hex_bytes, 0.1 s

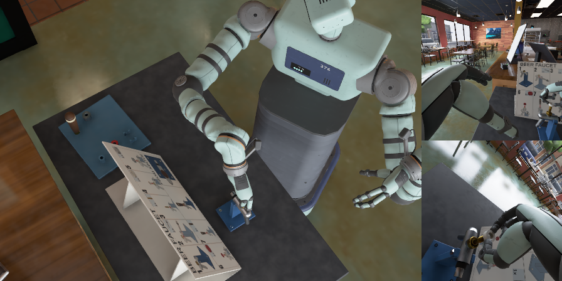R 110 1351 516, -1 100 -1, 28 -1 -96, 6, tips 15 26 90, 15 53 91, 5 37 54. L 393 1191 492, -77 62 11, 34 26 90, 81, tips 13 10 103, 18 -89 104, 3 -89 105. Base. Camera 1522, 1 89 46, 100 -2 0

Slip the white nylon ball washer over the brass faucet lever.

8017FD825800800800FFF800800800800800800800800800800800800800800800000800800800800800800800800800800800800
